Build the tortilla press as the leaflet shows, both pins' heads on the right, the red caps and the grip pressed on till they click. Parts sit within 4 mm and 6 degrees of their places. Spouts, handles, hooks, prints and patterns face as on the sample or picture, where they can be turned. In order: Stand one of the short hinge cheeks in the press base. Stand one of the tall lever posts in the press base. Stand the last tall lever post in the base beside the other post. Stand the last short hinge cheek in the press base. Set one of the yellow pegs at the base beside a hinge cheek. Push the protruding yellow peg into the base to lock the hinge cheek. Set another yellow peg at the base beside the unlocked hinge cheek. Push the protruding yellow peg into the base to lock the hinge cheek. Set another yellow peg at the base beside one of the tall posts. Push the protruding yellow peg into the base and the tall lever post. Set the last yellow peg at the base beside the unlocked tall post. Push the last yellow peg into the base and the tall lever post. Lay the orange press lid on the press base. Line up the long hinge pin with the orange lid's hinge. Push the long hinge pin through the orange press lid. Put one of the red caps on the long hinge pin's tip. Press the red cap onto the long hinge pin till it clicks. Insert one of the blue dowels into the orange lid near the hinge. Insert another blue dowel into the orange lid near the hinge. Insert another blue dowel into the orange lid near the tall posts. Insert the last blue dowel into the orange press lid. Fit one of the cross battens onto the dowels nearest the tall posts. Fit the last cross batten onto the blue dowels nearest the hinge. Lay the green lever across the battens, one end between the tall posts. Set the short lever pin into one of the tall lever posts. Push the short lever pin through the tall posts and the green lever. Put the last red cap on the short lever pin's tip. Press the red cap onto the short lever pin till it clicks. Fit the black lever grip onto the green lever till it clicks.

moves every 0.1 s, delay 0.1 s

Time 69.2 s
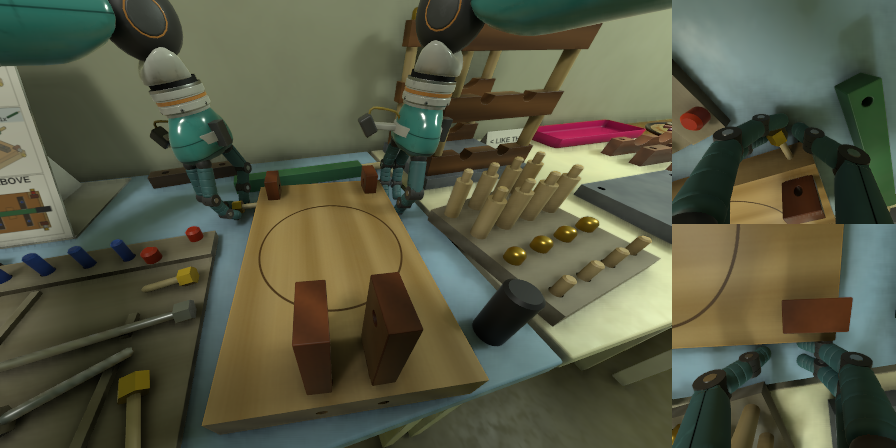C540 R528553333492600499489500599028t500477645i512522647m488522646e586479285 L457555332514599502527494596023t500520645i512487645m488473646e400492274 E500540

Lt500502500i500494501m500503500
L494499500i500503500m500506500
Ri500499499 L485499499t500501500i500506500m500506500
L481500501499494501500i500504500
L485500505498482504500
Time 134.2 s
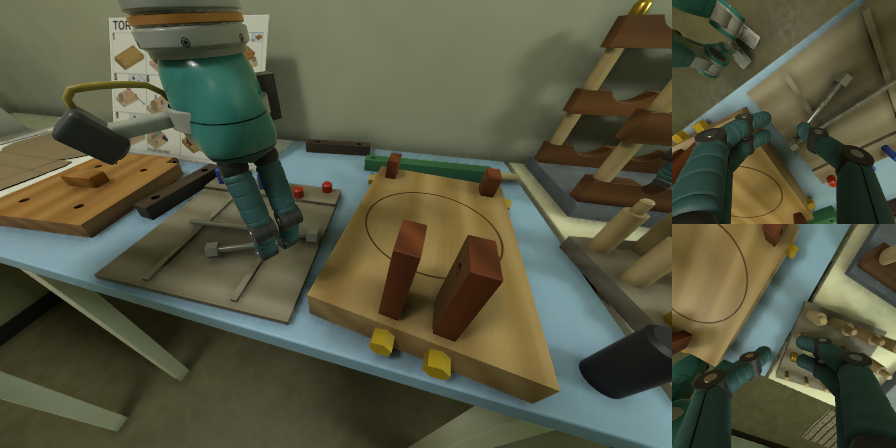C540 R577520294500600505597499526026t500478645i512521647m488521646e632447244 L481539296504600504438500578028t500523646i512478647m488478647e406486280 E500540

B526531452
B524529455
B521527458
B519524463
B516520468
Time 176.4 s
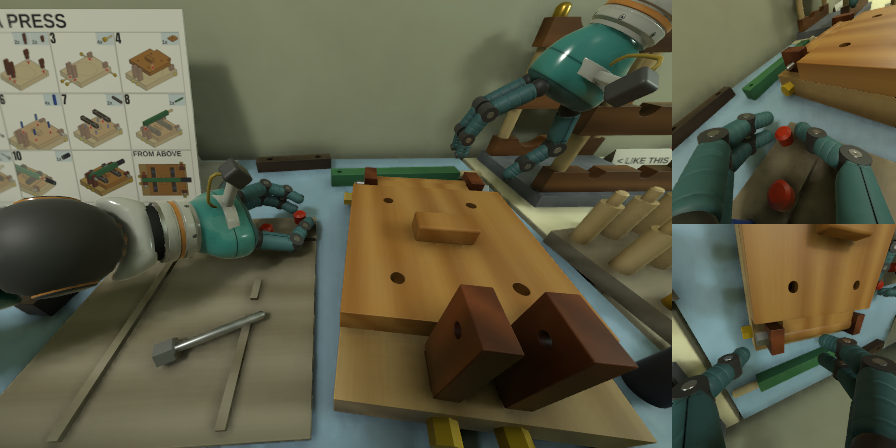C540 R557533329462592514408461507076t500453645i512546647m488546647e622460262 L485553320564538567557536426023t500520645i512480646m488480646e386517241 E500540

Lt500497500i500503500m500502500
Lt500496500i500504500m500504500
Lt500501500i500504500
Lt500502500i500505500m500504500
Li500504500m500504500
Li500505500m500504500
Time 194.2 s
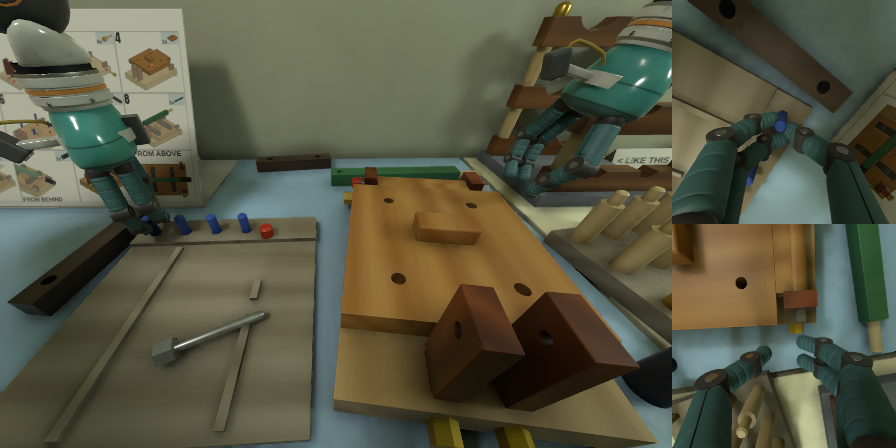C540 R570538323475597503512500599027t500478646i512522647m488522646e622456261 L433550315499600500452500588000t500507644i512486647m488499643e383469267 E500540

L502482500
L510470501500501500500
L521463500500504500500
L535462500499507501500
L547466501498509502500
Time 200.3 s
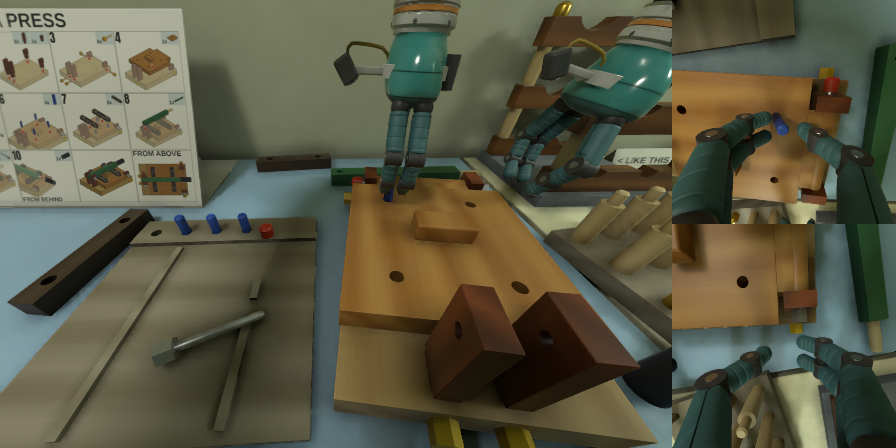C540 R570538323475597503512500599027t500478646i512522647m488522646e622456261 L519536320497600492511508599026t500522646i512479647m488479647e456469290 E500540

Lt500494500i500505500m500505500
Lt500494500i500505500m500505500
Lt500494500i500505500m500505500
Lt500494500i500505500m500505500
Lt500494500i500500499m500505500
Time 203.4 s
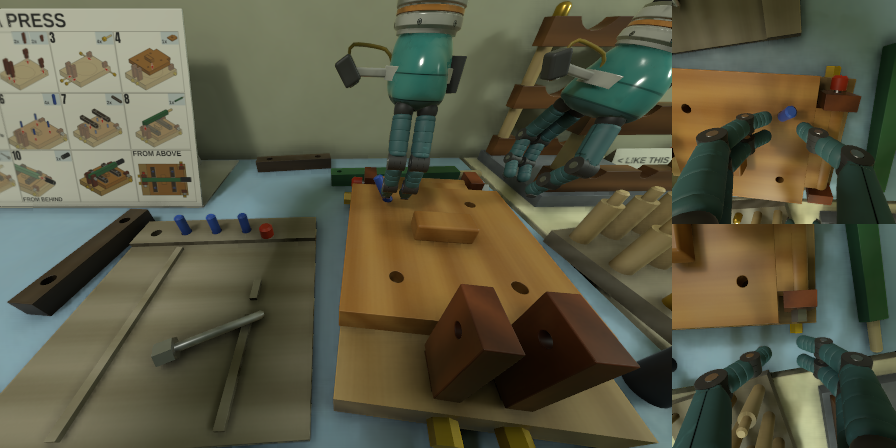C540 R570538323475597503512500599027t500478646i512522647m488522646e622456261 L519537318497600492511508599027t500523646i512479647m488479647e454469290 E500540

L492501503
L495500502
L498500501
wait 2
L500500501t500495500i500506500m500505500
L500500502
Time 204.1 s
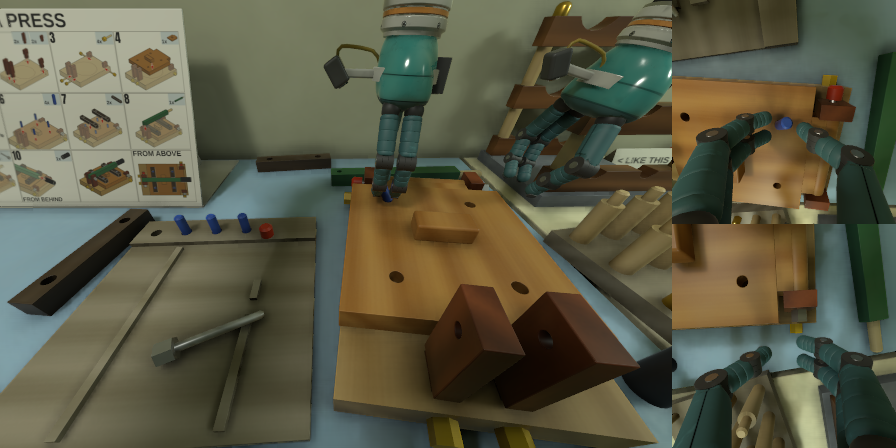C540 R570538323475597503512500599027t500478646i512522647m488522646e622456261 L516537319497600492511508599026t500522646i512479647m488479647e453469291 E500540

Lt500495500m500506500
Lt500495500i500506500m500506500
Lt500495500i500506500m500506500
Lt500495500i500506500m500506500
Lt500495500i500506500m500506500
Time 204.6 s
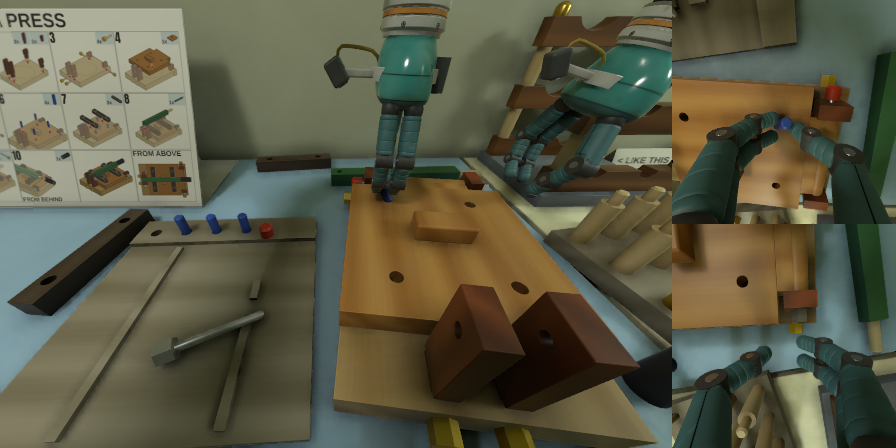C540 R570538323475597503512500599027t500478646i512522647m488522646e622456261 L516537320497600492511508599008t500514646i512488647m488489647e453469291 E500540

Lt500499500i500501500m500506500
Li500501499m500506500
Lt500496498i500505498m500502499
Lt500490496i500509496m500505497
Lt500487495i500511496m500506496
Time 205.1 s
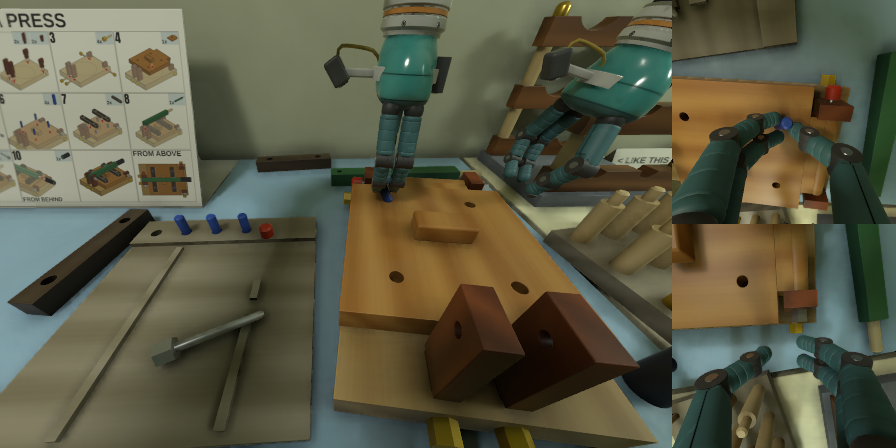C540 R570538323475597503512500599027t500478646i512522647m488522646e622456261 L516537320497600492511508599002t500511645i512489647m488495646e453469291 E500540

Li500511496
Lt500491496i500512495
Li500514494
L502500499m500502499
L503499498
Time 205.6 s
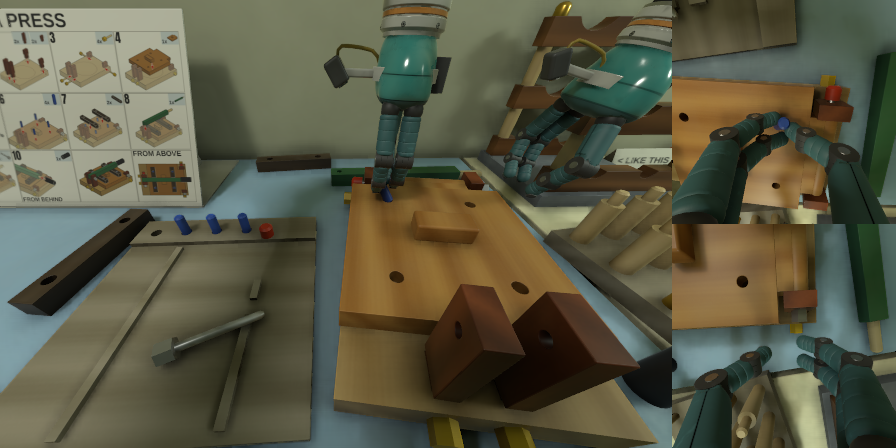C540 R570538323475597503512500599027t500478646i512522647m488522646e622456261 L517537320496600492511508599000t500509645i512488648m488498644e453469291 E500540

L504498497
L504498497t500490496i500515494m500503499
L504499497t500489495i500516493
L504499497m500503499
L504499497t500488495i500517493m500503499
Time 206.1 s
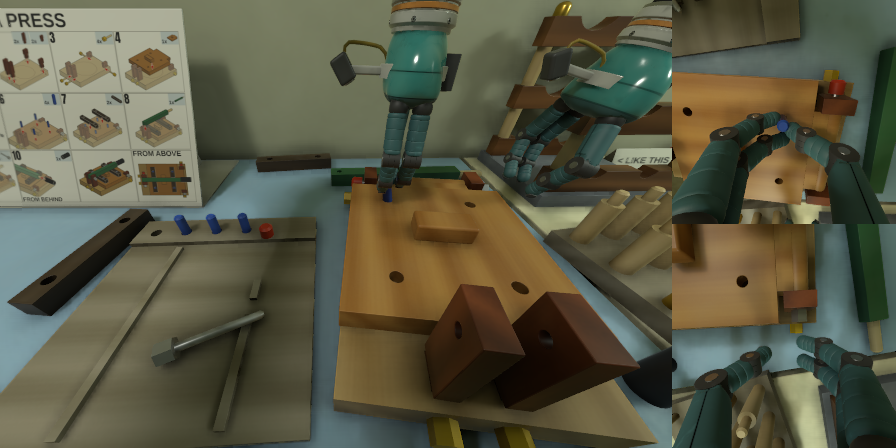C540 R570538323475597503512500599027t500478646i512522647m488522646e622456261 L519536318496600492511508599000t500509645i512488647m488500643e454469290 E500540

L503499497
L502500498
hold
hold
hold
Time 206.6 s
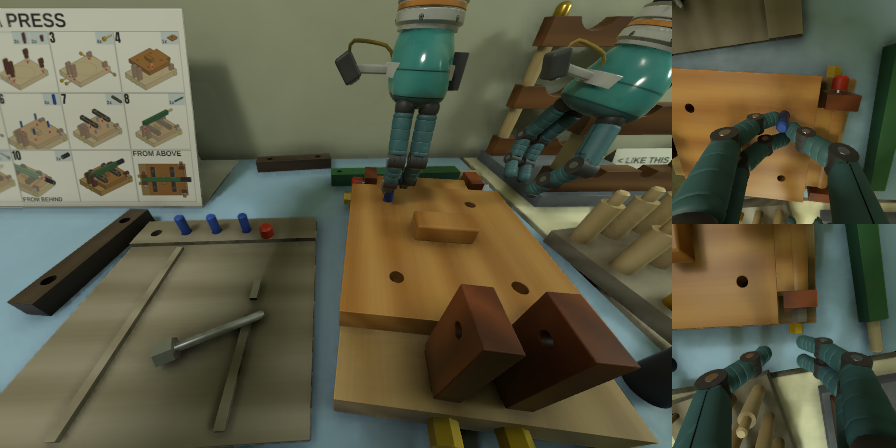C540 R570538323475597503512500599027t500478646i512522647m488522646e622456261 L519536317496600492511508599000t500509645i512488648m488500643e455469290 E500540

Lt500494497i500509496m500501499
Lt500500499i500501500m500501500
Lt500502500i500499500m500498500
Lt500502500i500497500m500497500
Lt500503500i500496499m500495500
L500500500t500508500i500493499m500488501
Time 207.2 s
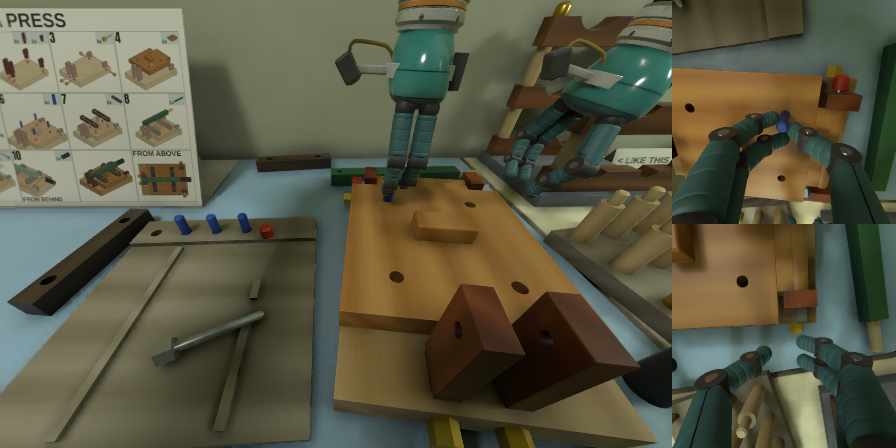C540 R570538323475597503512500599027t500478646i512522647m488522646e622456261 L519536317497600492511508599004t500512645i512485648m488497643e455469290 E500540

Li500495499m500487502
Lt500505501i500498500m500488503
hold
Li500501500
Lm500498501
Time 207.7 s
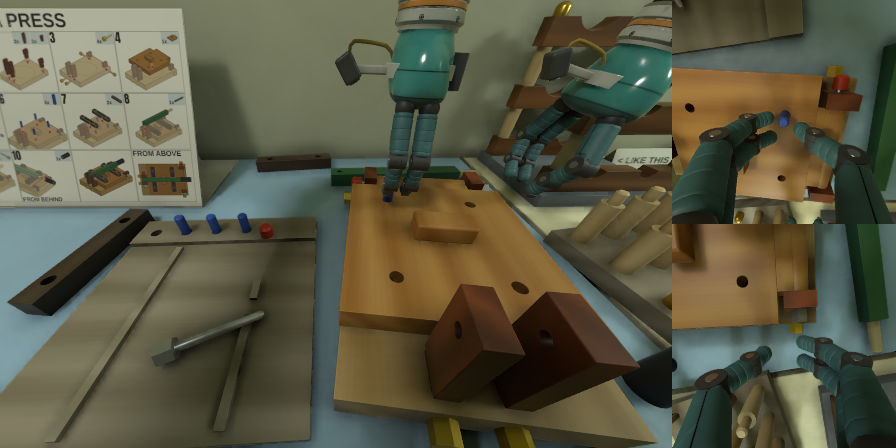C540 R570538323475597503512500599027t500478646i512522647m488522646e622456261 L519536317497600492511508599020t500519646i512481647m488484646e455469290 E500540

hold
Lm500499500
hold
hold
hold
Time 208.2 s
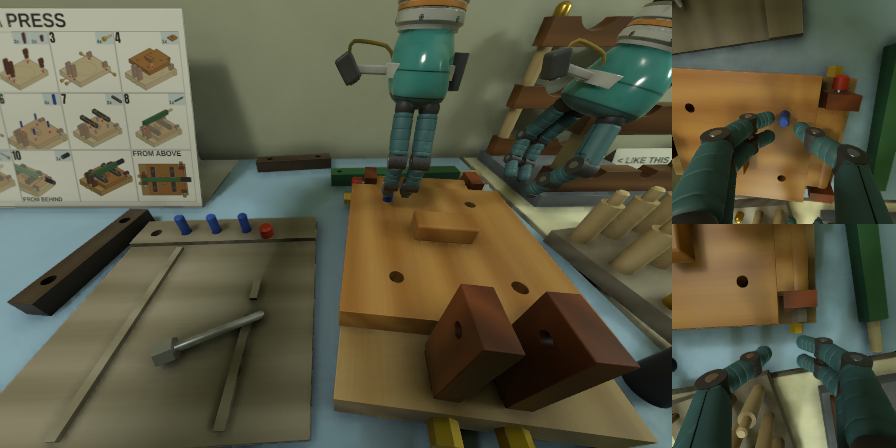C540 R570538323475597503512500599027t500478646i512522647m488522646e622456261 L519536317497600492511508599020t500519646i512482647m488482647e455469290 E500540

hold
hold
L500496500
L500490500
L498486500502500498500
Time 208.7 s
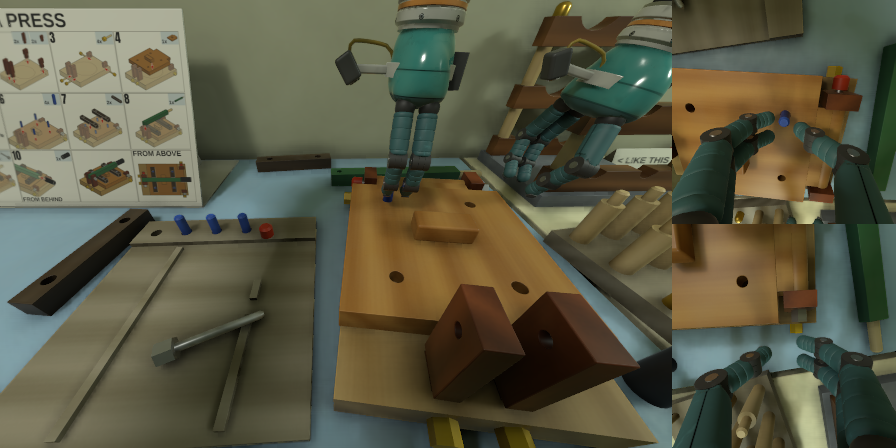C540 R570538323475597503512500599027t500478646i512522647m488522646e622456261 L519535317497600492511508599020t500519646i512482647m488482647e455468290 E500540

L495485499506499496500
L494489499506499497500
L497495499503500498500
L500499500
L500500500500500500500
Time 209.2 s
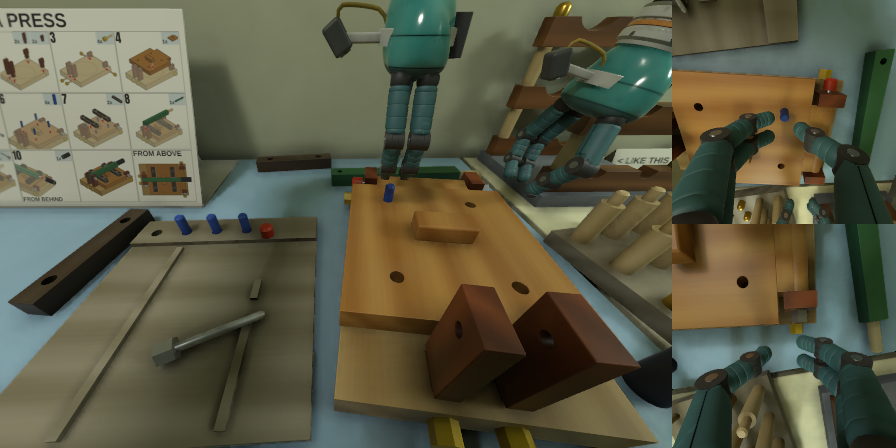C540 R570538323475597503512500599027t500478646i512522647m488522646e622456262 L518529317501600499510501599020t500519646i512482647m488482647e448465291 E500540

hold
Lt500494500i500506500m500505500
hold
Lt500494500i500506500m500505500
Lt500494500i500506500m500505500
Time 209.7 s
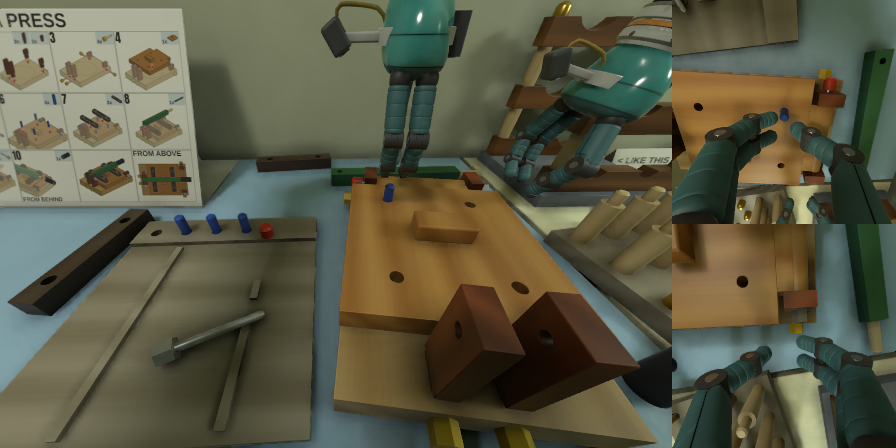C540 R570538323475597503512500599027t500478646i512522647m488522646e622456261 L518529317501600499510501599010t500514646i512487647m488487647e448465291 E500540

Lt500494500i500506500m500505500
Lt500494500i500506500m500505500
Lt500495500i500506500m500505500
Lm500505500
Lt500494497i500505498m500504498
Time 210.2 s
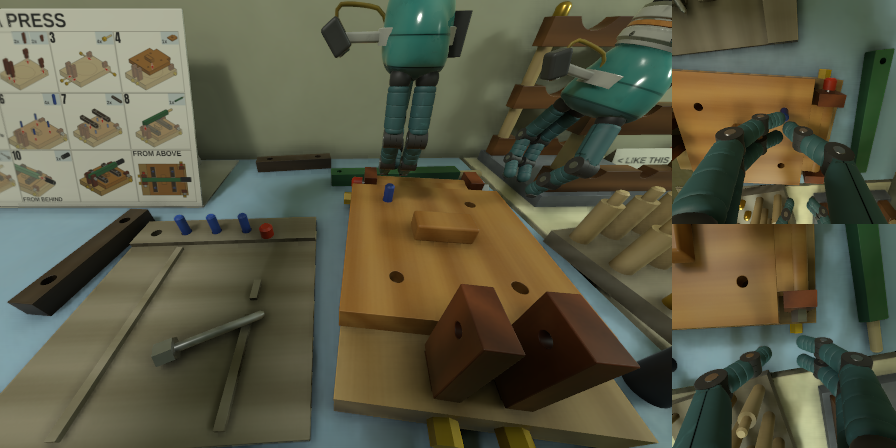C540 R570538323475597503512500599027t500478646i512522647m488522646e622456261 L518529317501600499510501599000t500506646i512495647m488493647e448465291 E500540

Lt500484491i500513493m500512494
Lt500477486i500519490m500518491
Lt500472480i500524486m500522487
Lt500479486i500518490m500517491
L501504501t500488493i500510495m500509496
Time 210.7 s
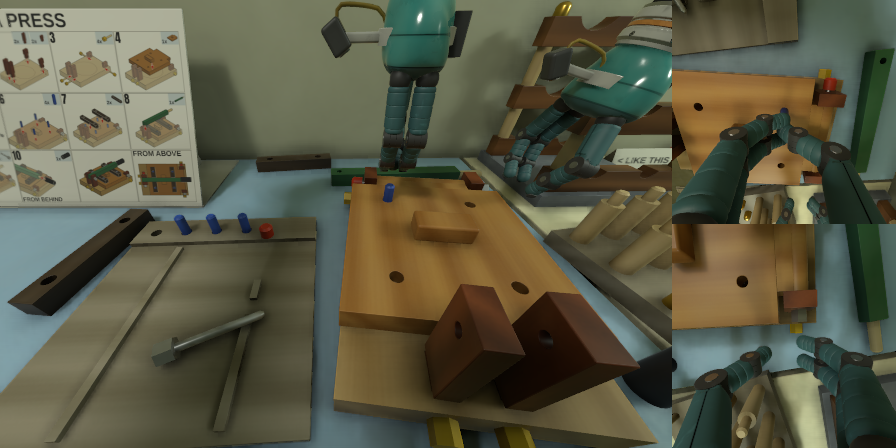C540 R570538323475597503512500599027t500478646i512522647m488522646e622456261 L518529317501600499510501599000t500499642i512500645m488498644e448465291 E500540

L501512502501500501500t500495497i500505498m500504499
L501516502t500500499i500500499m500499500
L500513502t500503501i500497501m500497501
L500510501
L500510500
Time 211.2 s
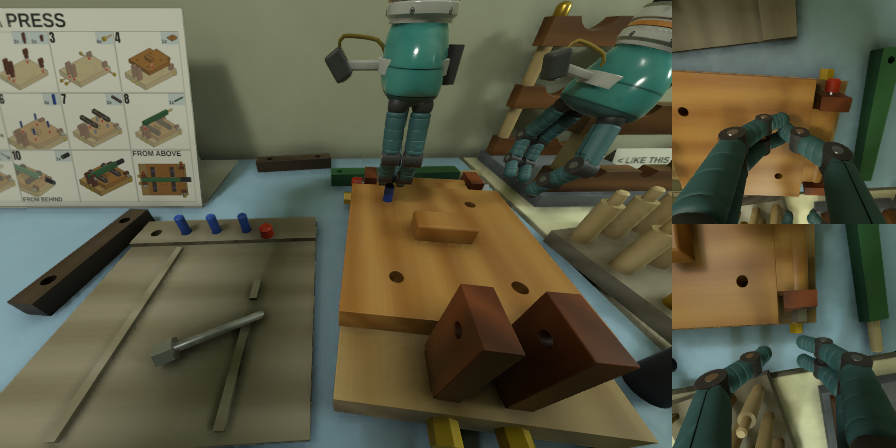C540 R570538323475597503512500599027t500478646i512522647m488522646e622456261 L518535318500600500510500599000t500502643i512497646m488496645e449468291 E500540

L500509499t500495497i500505498m500505498
L500507498t500479487i500517491m500517491
L500500498t500482489i500513493m500513493
L502489497t500487494i500509496m500509496
L507482496t500491496i500506497m500505498
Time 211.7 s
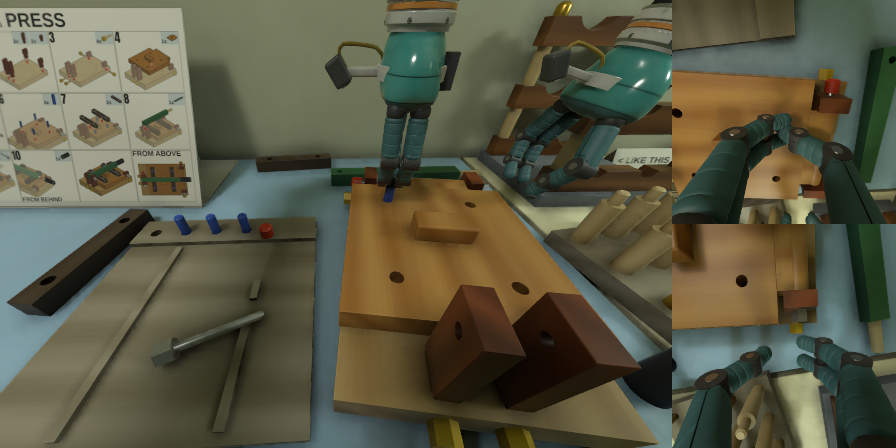C540 R570538322475597503512500599027t500478646i512522647m488522646e622456261 L518534318500600500510500599000t500500642i512500645m488498644e450467291 E500540

L514483497t500493497i500505498m500504498
L514490498t500492496i500507497m500506497
Lt500491495i500508496m500507496
Lt500490495m500508496
L500500500i500509495
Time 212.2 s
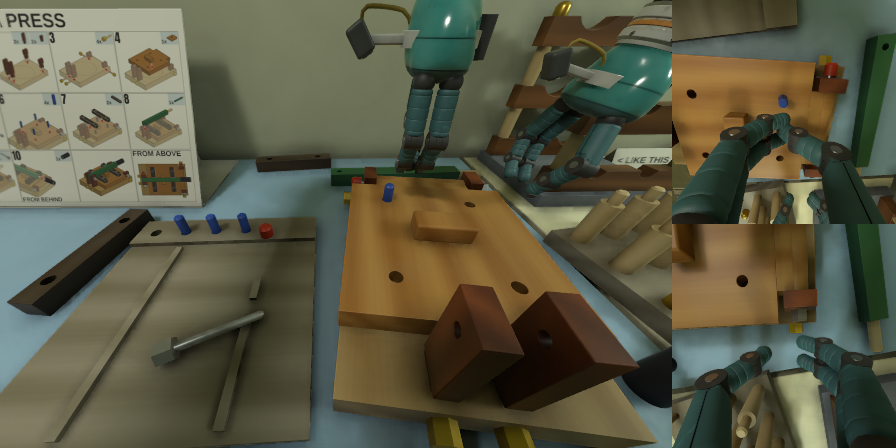C540 R570538323475597503512500599027t500478646i512522647m488522646e622456261 L523530317500600500510500599000t500501643i512499645m488497645e454465291 E500540

Lt500495498i500505498m500504499
Lt500502501i500499500m500498501
Lt500503501i500498501m500498501
Lt500503501m500498501
Lt500502500i500499500
Lt500502500m500499500
hold
L497498500t500503500i500498500m500498500
L489494500t500510501i500491501m500492501
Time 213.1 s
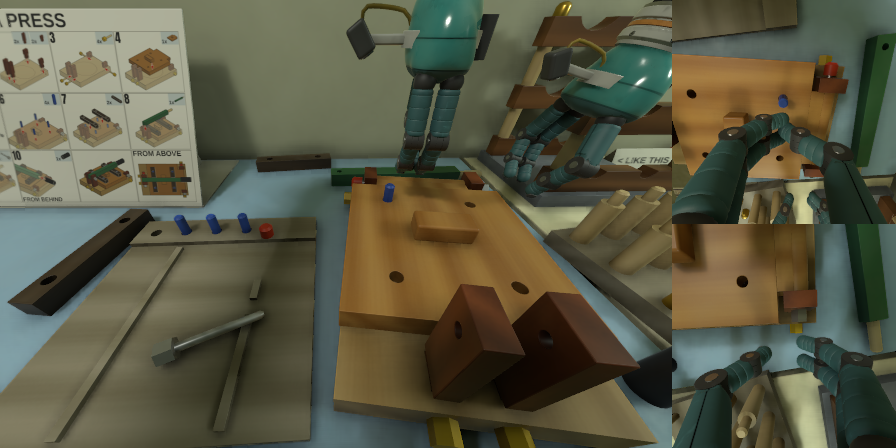C540 R570538323475597503512500599027t500478646i512522647m488522646e622456261 L523529317500600500510500599000t500503643i512497646m488496646e453465291 E500540

L478492500500502500500t500518502i500483502m500485502
L462496499500504500500t500520502i500480502m500483501
L450501498499506500500i500486501
L444504498499508500500i500493500m500494500
L443504498500510500500t500502500
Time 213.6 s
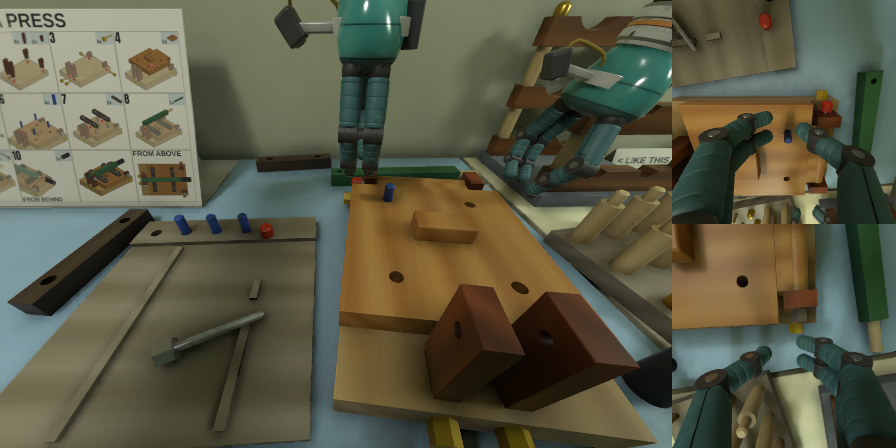C540 R570538323475597503512500599027t500478646i512522647m488522646e622456261 L498528317501600500521500598029t500524645i512478647m488478647e432463291 E500540

L444505498500511500500i500500499
L444504498499512501500t500499501
L444504498499512501500
L444504498500511500500i500501500
L444505498500510500500t500499500m500501500
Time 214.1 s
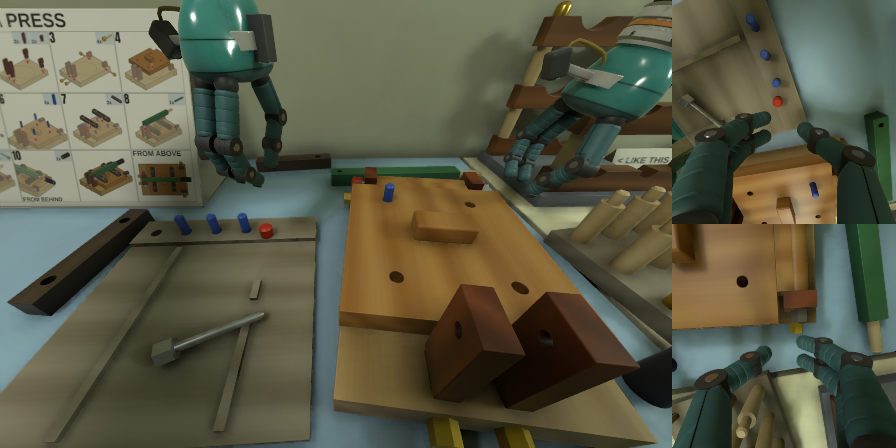C540 R570538323475597503512500599027t500478646i512522647m488522646e622456261 L470530315500600500540500592028t500523646i512478647m488478647e404463283 E500540

L445506499499509500500
L448511499499508501500
L456517499500507501500
L473523499
L489522499
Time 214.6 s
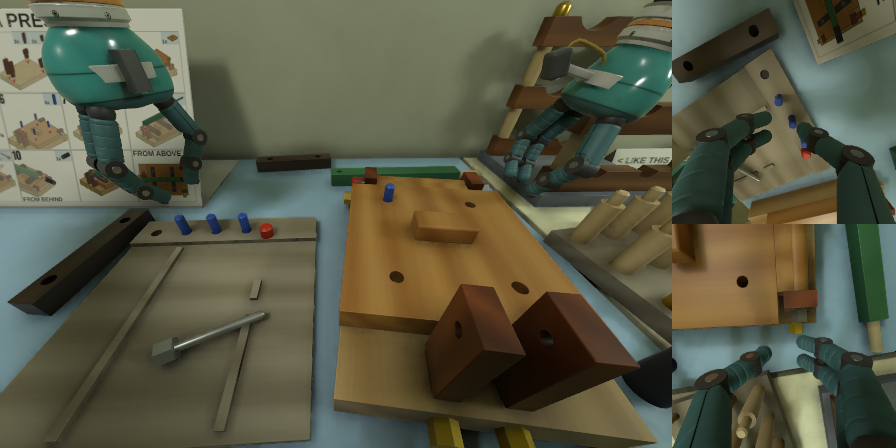C540 R570538323475597504512500599027t500478646i512522647m488522646e622456261 L445538315500600500552500586027t500523646i512479647m488479647e387464271 E500540

L497512500500500500500
hold
hold
hold
L501507500
L501514499
